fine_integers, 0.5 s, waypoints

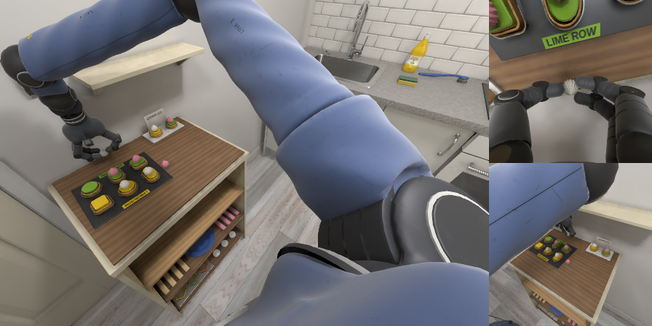R 897 6 49, 22 -3 -98, 13 99 0, 16, tips 0 -22 159, 15 17 161, -15 17 160. Base. Camera 121 -55 562, 54 -45 -71, -64 -77 0
89690,569,4932,1973,29154,-246,1620,0,-2158,15905,1517,1721,16068,-1517,1703,16037,0,0,0

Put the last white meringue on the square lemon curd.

78834,3767,7765,3490,29019,-375,153,0,-1895,15723,1517,1459,15922,-1517,1437,15900,9,-1,5
